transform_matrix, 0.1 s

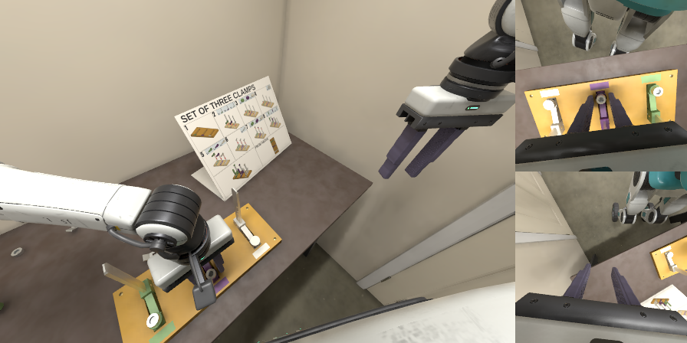R 339 -370 1068, 0 0 -100, 15 99 0, 50. L 286 62 881, 0 0 -100, -44 90 0, 37. Base. Camera 149 -18 1337, 68 -15 -72, -22 -97 0
right matrix: -0.989 0.148 0.004 0.339 0.148 0.989 0.003 -0.370 -0.004 0.003 -1.000 1.068; gripper: 0.050
left matrix: -0.896 -0.445 0.002 0.286 -0.445 0.896 0.002 0.062 -0.003 0.001 -1.000 0.881; gripper: 0.037
base: 0.000 0.000 0.000

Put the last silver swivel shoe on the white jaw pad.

left matrix: -0.896 -0.444 0.002 0.286 -0.444 0.896 0.001 0.062 -0.002 0.000 -1.000 0.892
